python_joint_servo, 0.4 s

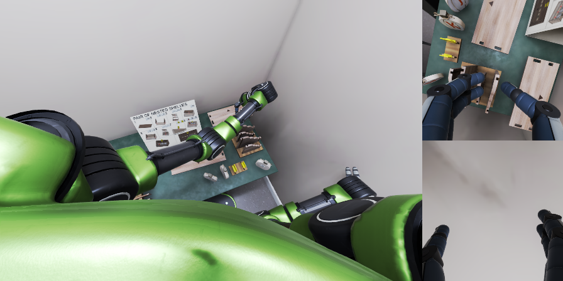R joints 55 -12 127 -28 -80 -58, 319 -611 332, 57 -56 -60, 82 41 40, 126, tips 0 -75 146, 12 74 147, -12 74 147. L joints -35 41 60 -40 -101 -118, 597 -46 307, -21 17 -96, 75 66 -5, 24, tips 0 21 145, 12 -20 147, -12 -20 147. Torso joints 818. Base. Camera 96 12 1002, 41 9 -91, 21 -98 0
right.servo_j([0.961, -0.206, 2.209, -0.491, -1.397, -1.010])
right.gripper.move(0.126)
right.move_thumb(0.000, -0.075, 0.146)
right.move_index(0.012, 0.074, 0.147)
right.move_middle(-0.012, 0.074, 0.147)
left.servo_j([-0.603, 0.708, 1.052, -0.704, -1.762, -2.060])
left.gripper.move(0.024)
left.move_thumb(0.000, 0.021, 0.145)
left.move_index(0.012, -0.020, 0.147)
left.move_middle(-0.012, -0.020, 0.147)
torso.move(0.818)
base.move(0.000, 0.000, 0.000)

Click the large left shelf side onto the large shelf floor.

right.servo_j([0.971, -0.211, 2.215, -0.485, -1.394, -1.016])
left.servo_j([-0.606, 0.698, 1.073, -0.707, -1.771, -2.063])
base.move(0.062, 0.011, -0.121)
